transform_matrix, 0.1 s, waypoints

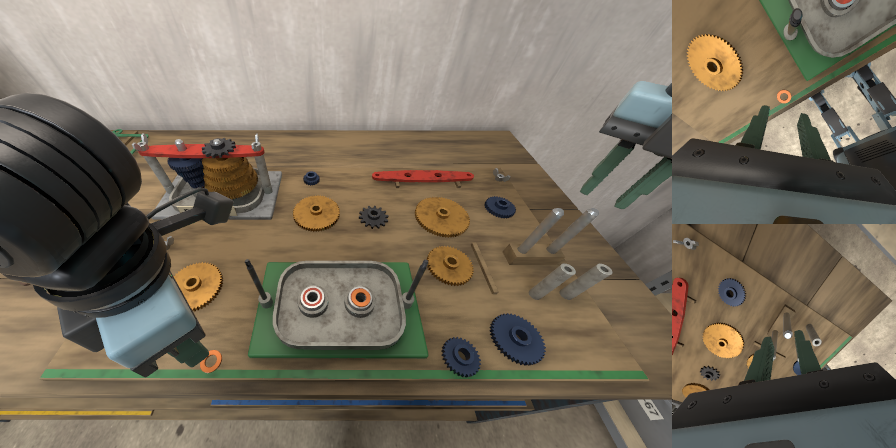R 481 -370 165, 0 0 -100, -70 -71 0, 29. L 312 165 103, -4 4 -100, -74 -67 0, 39. Base. Head 0 49. Camera 220 0 395, 66 0 -75, 0 -100 0
right matrix: 0.711 -0.703 -0.002 0.481 -0.703 -0.711 0.001 -0.370 -0.003 0.000 -1.000 0.165; gripper: 0.029
left matrix: 0.673 -0.738 -0.041 0.312 -0.737 -0.674 0.044 0.165 -0.060 0.000 -0.998 0.103; gripper: 0.039
base: 0.000 0.000 0.000
head: -0.001 0.851

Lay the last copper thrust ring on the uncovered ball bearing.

right matrix: 0.712 -0.703 0.001 0.481 -0.703 -0.712 -0.006 -0.370 0.005 0.004 -1.000 0.165; gripper: 0.030
left matrix: 0.693 -0.720 -0.046 0.310 -0.718 -0.694 0.050 0.168 -0.068 -0.002 -0.998 0.059
base: 0.001 0.000 -0.001
head: -0.006 0.852
